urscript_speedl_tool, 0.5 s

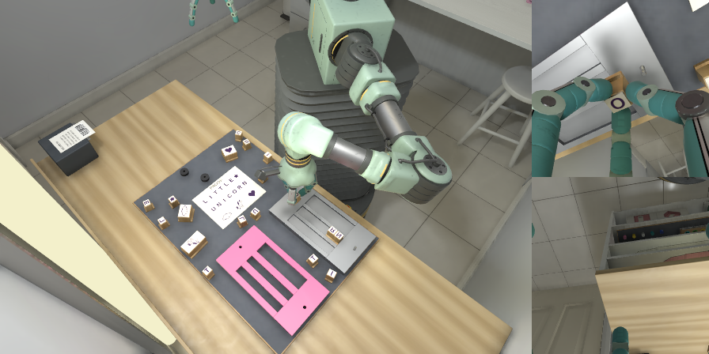R -180 646 1111, 0 100 0, 13 0 -99, 142, tips 0 -82 147, 71 41 147, -71 41 147. L 69 787 493, 1 100 -1, -69 2 72, 16, tips 0 14 146, 15 -8 147, -15 -8 147. Base. Camera 882, -1 82 57, 100 1 0

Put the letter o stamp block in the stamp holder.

speedl(in_tool([0.000, 0.000, 0.000, 0.00, 0.00, 0.00]), a=5) # right
rq_move(0) # right
set_thumb([0.000, 0.000, 0.000]) # right
set_index([0.000, 0.000, 0.000]) # right
set_middle([0.000, 0.000, 0.000]) # right
speedl(in_tool([-0.012, -0.138, 0.036, 0.01, 0.00, -0.06]), a=5) # left
rq_move(253) # left
set_thumb([0.000, 0.000, 0.000]) # left
set_index([0.000, 0.000, 0.000]) # left
set_middle([0.000, 0.000, 0.000]) # left
set_base([0.000, 0.000, 0.000])
